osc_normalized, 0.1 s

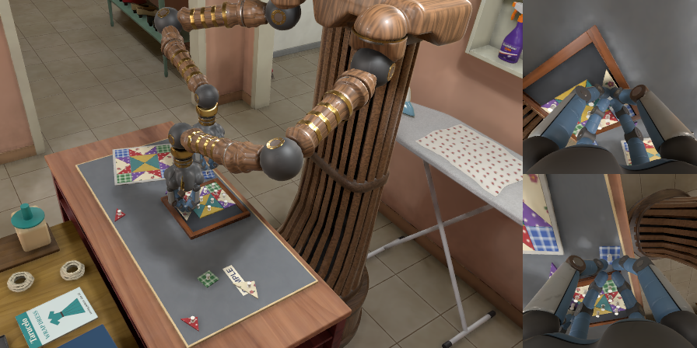R 434 -150 951, 0 0 -100, -52 86 1, 17, tips 0 -19 178, 19 0 179, 0 18 179, -18 0 179. L 600 15 935, 0 0 -100, 95 30 0, 5, tips 0 12 178, 12 0 179, 0 -12 179, -13 0 178. Base. Camera 1103 1229 2078, -44 -66 -61, -86 51 6

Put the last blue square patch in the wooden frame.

[-0.006, -0.013, -0.054, 0.000, 0.000, 0.000, 0.83, 0.000, 0.000, 0.000, 0.000, 0.000, 0.000, 0.000, 0.000, 0.000, 0.000, 0.000, 0.000, -0.004, 0.000, -0.024, 0.000, 0.000, 0.000, 1.00, 0.000, 0.000, 0.000, 0.000, 0.000, 0.000, 0.000, 0.000, 0.000, 0.000, 0.000, 0.000, 0.000, 0.000, 0.000]
